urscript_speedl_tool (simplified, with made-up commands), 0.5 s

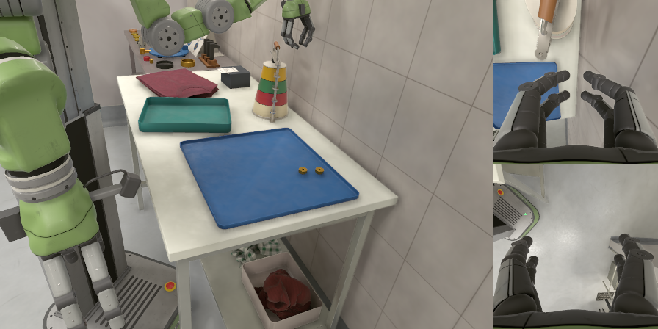R -173 374 288, 14 99 -4, 47 -10 -88, 126, tips 18 -74 147, 18 74 147, -18 74 147, -18 -74 147. L 203 288 1276, 23 97 2, 90 -22 38, 19, tips 19 19 146, 18 -17 146, -18 -17 145, -18 17 146. Base. Camera 602, 3 53 84, 100 -6 0

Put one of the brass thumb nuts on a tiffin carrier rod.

right: speedl(in_tool([-0.001, 0.000, 0.000, 0.00, 0.00, 0.00]), a=5)
right: rq_move(0)
right: set_thumb([0.000, 0.000, 0.000])
right: set_index([0.000, 0.000, 0.000])
right: set_middle([0.000, 0.000, 0.000])
right: set_ring([0.000, 0.000, 0.000])
left: speedl(in_tool([-0.194, -0.030, 0.121, -0.11, -0.03, -0.62]), a=5)
left: rq_move(206)
left: set_thumb([0.000, 0.000, 0.000])
left: set_index([0.000, 0.000, 0.000])
left: set_middle([0.000, 0.000, 0.000])
left: set_ring([0.000, 0.000, 0.000])
set_base([0.000, 0.000, 0.000])
